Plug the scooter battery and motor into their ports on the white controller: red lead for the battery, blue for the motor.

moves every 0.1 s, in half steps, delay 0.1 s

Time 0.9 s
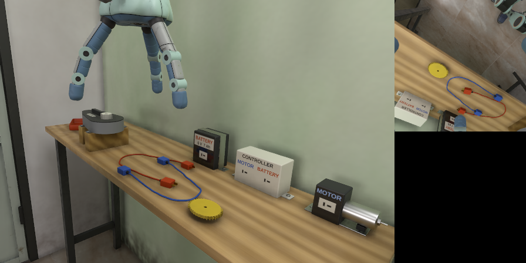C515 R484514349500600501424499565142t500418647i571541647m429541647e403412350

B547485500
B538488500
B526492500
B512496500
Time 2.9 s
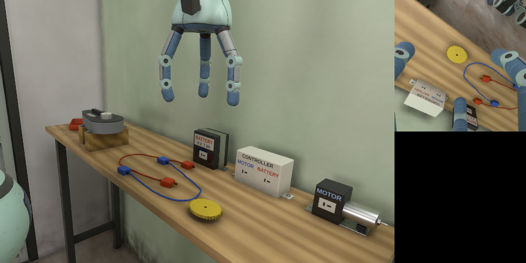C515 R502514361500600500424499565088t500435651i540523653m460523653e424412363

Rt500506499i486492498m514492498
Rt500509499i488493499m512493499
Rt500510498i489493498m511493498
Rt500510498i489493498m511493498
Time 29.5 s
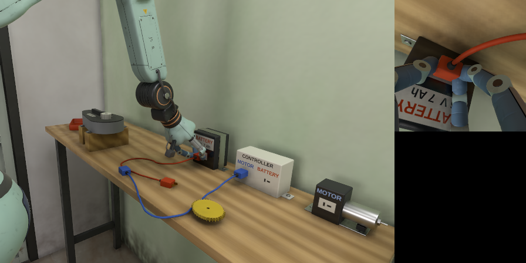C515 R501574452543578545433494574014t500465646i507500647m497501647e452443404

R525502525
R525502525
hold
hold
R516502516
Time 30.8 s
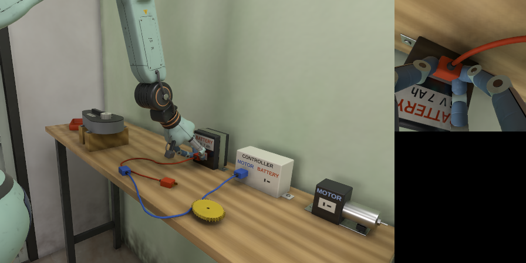C515 R501574452544577546432494573014t500465646i506501647m496501647e452443404

Rt500482499
Rt500493500
Rt500503500m500500499
Rt500507501
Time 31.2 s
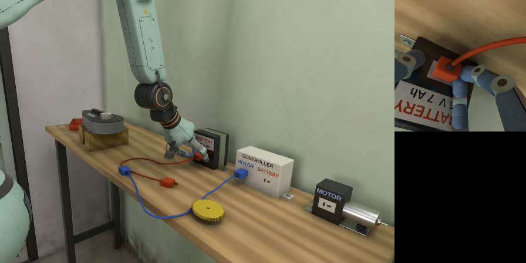C515 R501575452543577546432494573030t500448645i507504647m493504647e452443404

hold
Rt500503501
hold
hold
R491488495
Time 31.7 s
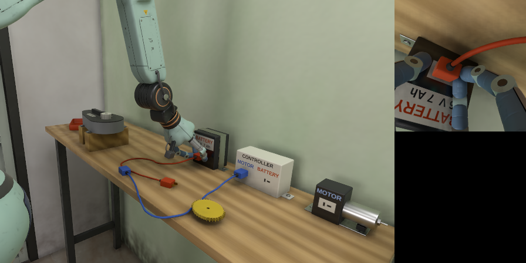C515 R501575452543577546432494573025t500455647i507504647m492504647e452443404

R483476488500496500500
R480468483500488500500
R477466477500478500500
R473468472500470498500
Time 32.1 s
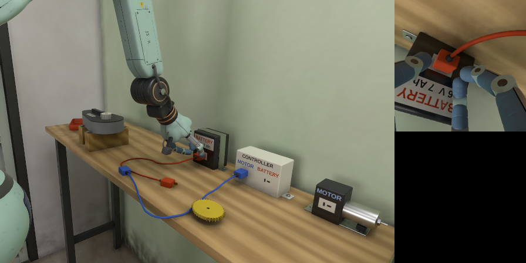C515 R498570449542577548429494570025t500455647i507504647m492504647e450439401

R469474472500466498500
R465482473498466500500
R461490475498464500500
R459498477500464500500
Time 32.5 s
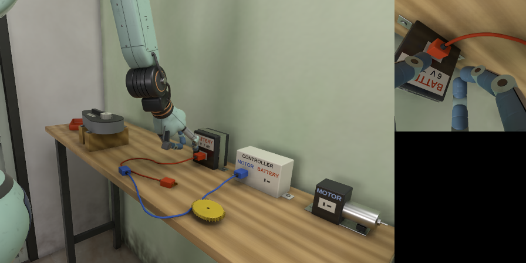C515 R491564444530577556414496551025t500455647i507504647m492504647e449433393

R455502476500464500500
R453502474500464498500
R453502474500464498500
R455502476500464500500
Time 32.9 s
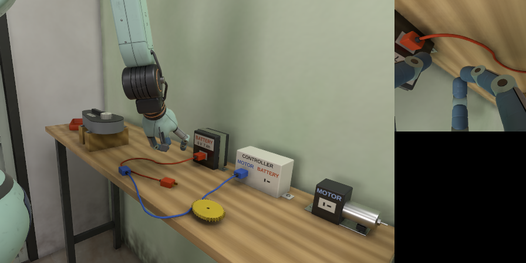C515 R480564438514577562404497526025t500455647i507504647m492504647e450431389

R456502478500464500500
R455504476500464500500
R455504476500464500500
R455504476498464498500
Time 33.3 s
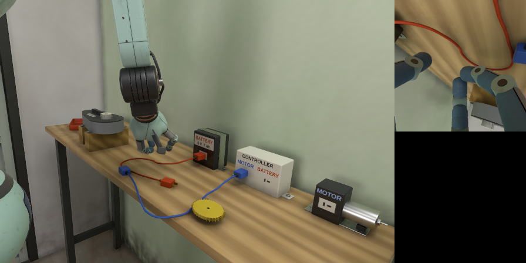C515 R470564433498577564400498499025t500455647i507504647m492504647e452431386

R456504478498464498500
R458508481500464500500
R462516481500464500500
R468524482500464498500
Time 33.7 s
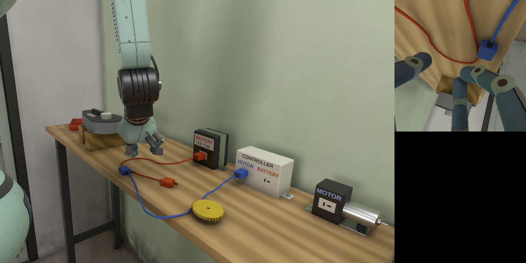C515 R460566428481577561404499472025t500455647i507504647m492504647e453432385

R472528486500466500500
R479528489498472500500
R485526492498478500500
R490520497500484500500
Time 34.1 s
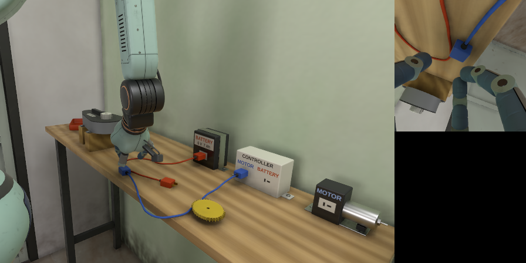C515 R453571424468577554414500449025t500455647i507504647m492504647e458437387

R494514499500490498500
hold
R498502500500498500500
hold
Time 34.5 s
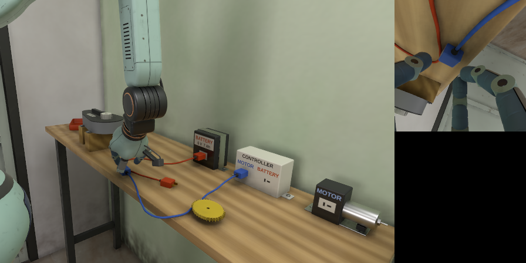C515 R451575423464578551418500442025t500455647i507504647m492504647e460439388

hold
hold
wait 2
R495504509
R488510517
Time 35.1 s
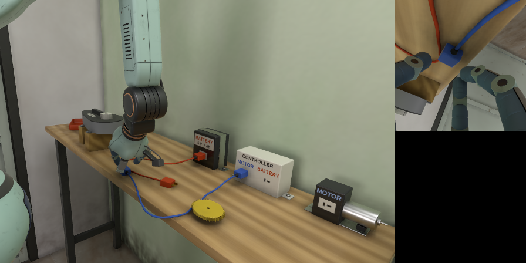C515 R451575424463578551419500442025t500455647i507504647m492504647e460440388

R486520518
R488530515
R495528507
R500518502
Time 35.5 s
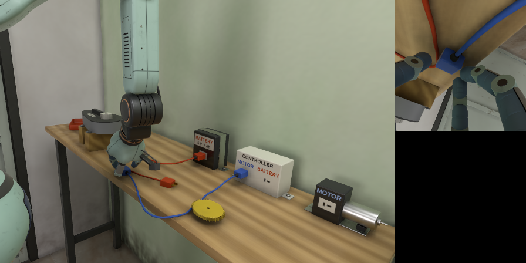C515 R448580427463578551419500442025t500455647i507504647m492504647e461443393

R500508500
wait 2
Ri501500500
Rt500505500i497498500m504498500
hold
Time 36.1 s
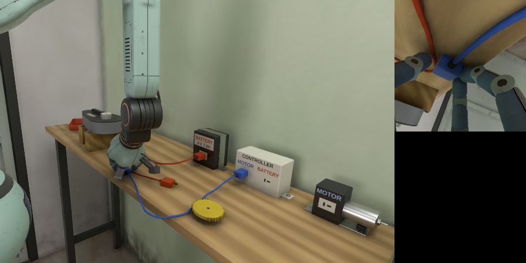C515 R448581427463578551419500442025t500455647i507504647m492504647e463445394

Rt500505500
R500500498t500505500
Rt500505500
Rt500505500
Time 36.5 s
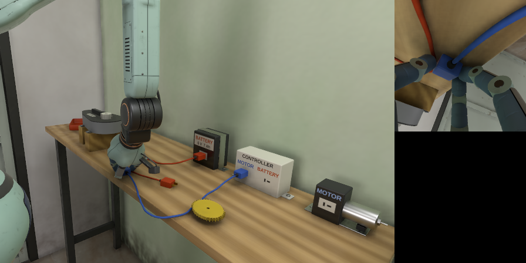C515 R448581427463578551419500442019t500461647i506503648m493502648e463445394

Rt500505499i491496495m510496495
Rt500515495i480489486m521489485
R500498500t500524491i471484475m530484475
R502484500t500518494i475487481m525487481
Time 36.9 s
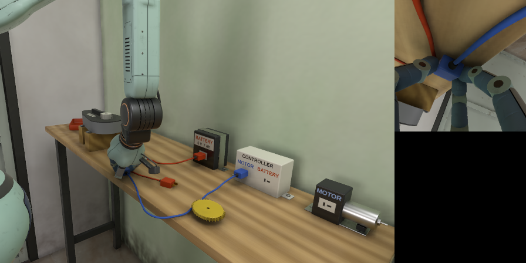C515 R448581427463578551419500442015t500465646i505502647m494502647e463445394

R504468499500502500500t500516494i477488482m524488482
R509450493500508500500i477488483
R516436488500514500500t500516495
R525422479500520500500
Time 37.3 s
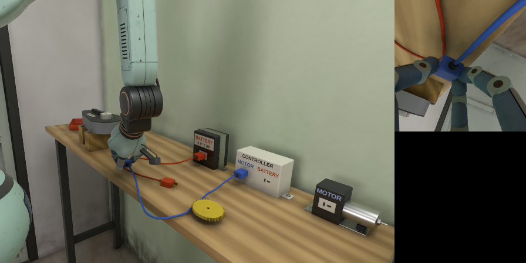C515 R450573426466578553416500445015t500465646i505502647m495502647e459439390

R532412468500522500500
R536412458500524502500t500518494i476487481m525487481
R534418452500524502500t500520493i473486478m527486478
R537420448500524500500t500523492i471484475m530485475
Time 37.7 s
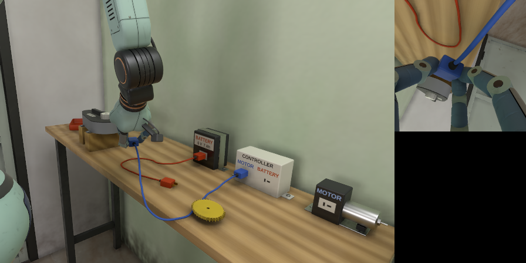C515 R458554418475578558408500461014t500465646i505502647m495501647e446424378

R539422447500524500500t500524491i470484473m531484473
R546430443500524500500
R556444439500526500500
R565462434500526502500
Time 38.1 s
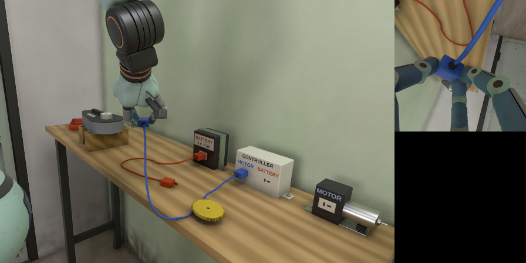C515 R468537406487578562402501479014t500465646i505501647m495501647e431415367

R571476430500524502500
R573482431500524500500
R573482431498524500500
R575486431498524500500
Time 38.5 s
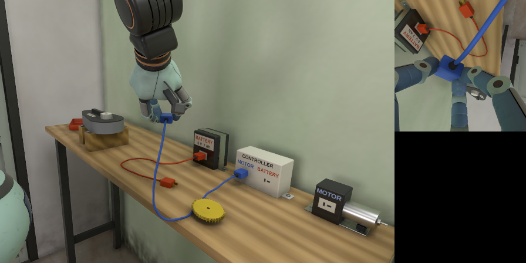C515 R484532391499577563400500498014t500465646i505501647m495501647e431414362

R579492435500526500500
R584510446500526500500
R588526459498526498500
R589538469498526498500
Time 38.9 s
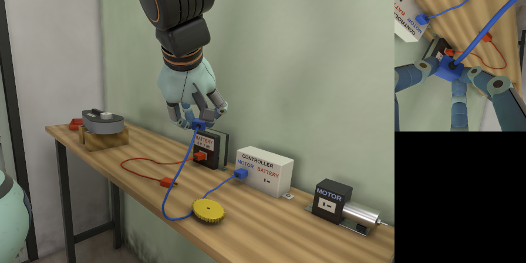C515 R502532377510577562402499517014t500465646i505501647m495501647e439417356

R588546475500526500500
R590550477500526500500
R589552479498526498500
R588552487498526498500
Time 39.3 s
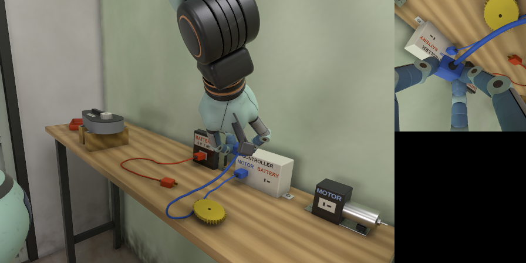C515 R522542371522578559407499536014t500465646i505501647m495501647e453425352

R590554493500526498500
R589556501500526498500
R588558507498526498500
R585560511498526498500
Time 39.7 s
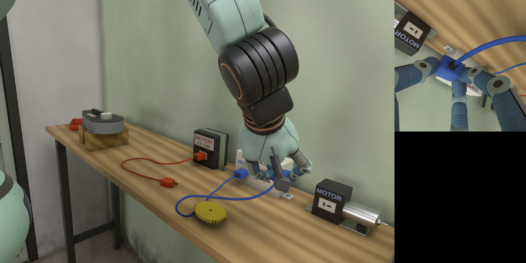C515 R542554370533578554415499553014t500465646i505501647m495501647e466436351

R581562514500526498500
R568566517500524498500
R550568518498522498500
R534558520498518500500
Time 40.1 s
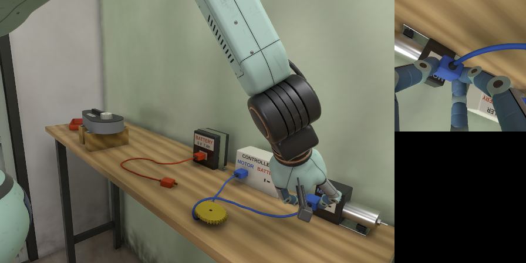C515 R558568372542578547426499567014t500465646i505501647m495501647e477450353

R523544523500512500500
R518528518
R512514514t500521493i472485477m528485477
Rt500516495i477488483m523488483
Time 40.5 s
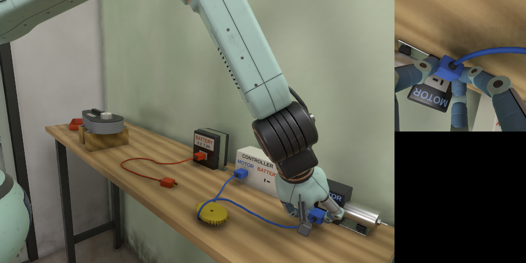C515 R564577376545578544431499572014t500465646i505501647m495501647e482458356

hold
hold
hold
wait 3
R505494507
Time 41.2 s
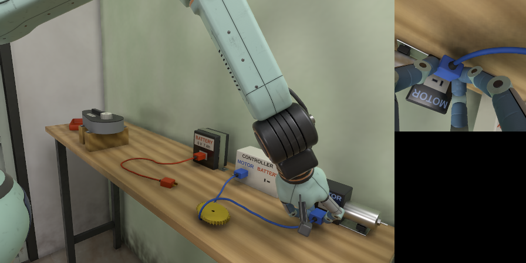C515 R564577377545578544431500572014t500465646i505502647m495501647e482459356

R509488511
R507488509
R505492505500500502500
R505496505
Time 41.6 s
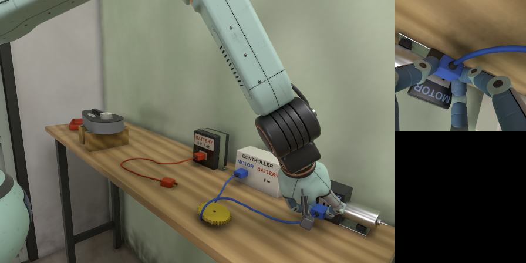C515 R565575379545578544431499572014t500465646i505502647m495501647e482458357

R505500505
R503500504
R503500504
R505500505
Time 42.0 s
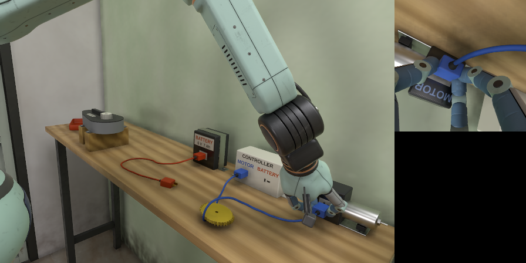C515 R566574380545578544431499572014t500465646i505502647m495501647e482458358

R505500505
R505500505
R505500505t500517494i476487481m525487481
Rt500520493i473486478m527486478
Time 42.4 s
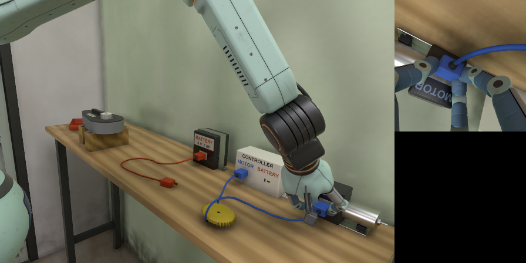C515 R567574380545578543431499572014t500465646i505502647m495502647e482459358

Rt500522492i471484475m529485475
Rt500524491i470484473m530484473
hold
R503500504
R507500507
R511500509
R513502512t500523491
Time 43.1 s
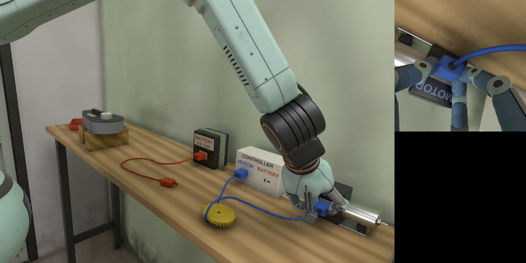C515 R567574381545578543431499573014t500465646i505501647m495501647e482459359

R514500514
R516500516
R518502516i469484473
R520502519
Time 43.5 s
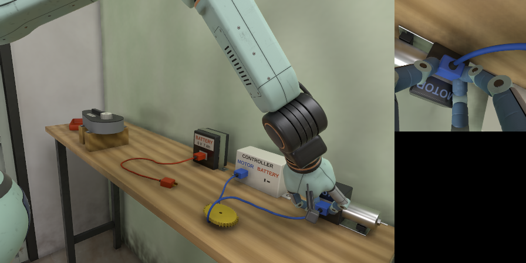C515 R568574381545579543432499573014t500466645i506501647m496502646e482460359

R521502523
R522504521
Rm528484475
hold
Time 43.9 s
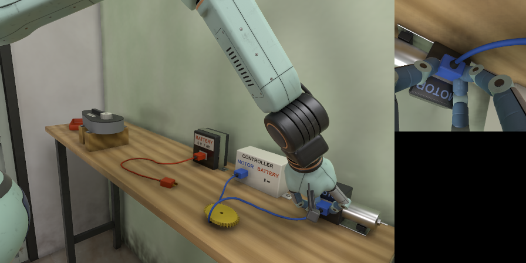C515 R569574382544579543432498573013t500466645i507502647m497502646e483461360

hold
R509500509
R501500504
R498500500
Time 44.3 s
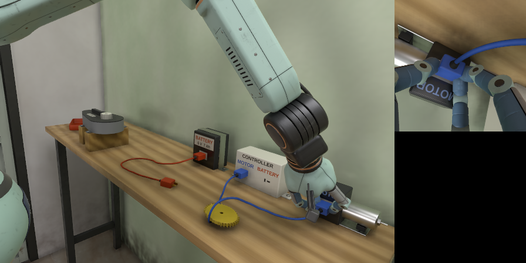C515 R569574382545579543432498574014t500466645i506502647m497502646e483460360

R496500498
R496500498
Rm529484474
hold
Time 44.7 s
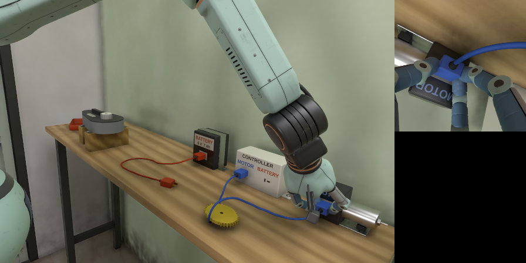C515 R569574382545578544431499573014t500466645i505502647m496502647e483460359

hold
Rt500488500i502502500m498502500
Rt500483500
Rt500482500
Rt500492500
Rt500503501
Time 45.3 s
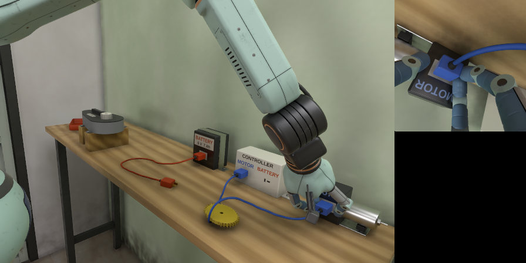C515 R568574382545578544431499572028t500450645i508504647m493504647e483460359

Rt500507501
hold
hold
hold
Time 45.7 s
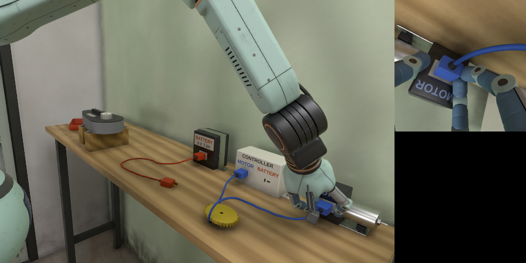C515 R568574382545578544431499572026t500454646i508504647m493504647e483460359

R491488495
R481474488500502500500
R473460478500510500500
R463454477500518500500
